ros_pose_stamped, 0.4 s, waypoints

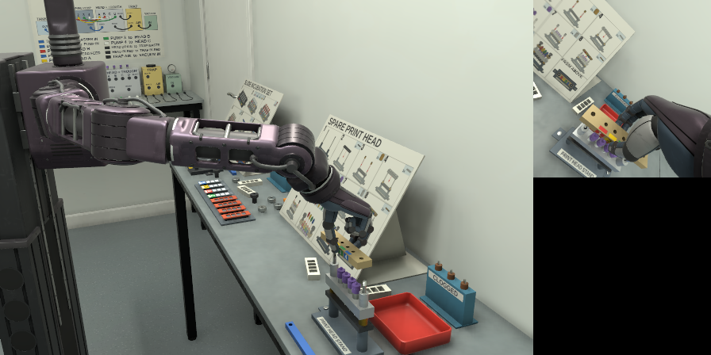R 589 -442 174, 0 1 -100, 96 28 0, 21, tips 12 21 105, 20 54 106, 6 55 105, -8 34 48, -18 34 44. Base. Camera 420 -1202 559, 5 94 -33, 100 -7 -3
pose: {position: {x: 0.5895, y: -0.4419, z: 0.1739}, orientation: {x: -0.601, y: -0.799, z: -0.003, w: 0.002}}
gripper: {position: 0.0205}
thumb: {thumb_x: 0.0120, thumb_y: 0.0212, thumb_z: 0.1046}
index: {index_x: 0.0198, index_y: 0.0541, index_z: 0.1057}
middle: {middle_x: 0.0057, middle_y: 0.0546, middle_z: 0.1052}
ring: {ring_x: -0.0081, ring_y: 0.0343, ring_z: 0.0480}
little: {little_x: -0.0178, little_y: 0.0340, little_z: 0.0435}
base: {forward: 0.0000, left: 0.0000, turn_left: 0.000}

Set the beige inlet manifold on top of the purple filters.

pose: {position: {x: 0.5950, y: -0.4489, z: 0.1593}, orientation: {x: -0.602, y: -0.798, z: -0.001, w: -0.002}}
gripper: {position: 0.0056}
thumb: {thumb_x: 0.0155, thumb_y: 0.0449, thumb_z: 0.0967}
index: {index_x: 0.0187, index_y: 0.0412, index_z: 0.1016}
middle: {middle_x: 0.0050, middle_y: 0.0446, middle_z: 0.1011}
ring: {ring_x: -0.0081, ring_y: 0.0344, ring_z: 0.0477}
little: {little_x: -0.0175, little_y: 0.0340, little_z: 0.0435}
base: {forward: -0.0001, left: 0.0001, turn_left: 0.000}
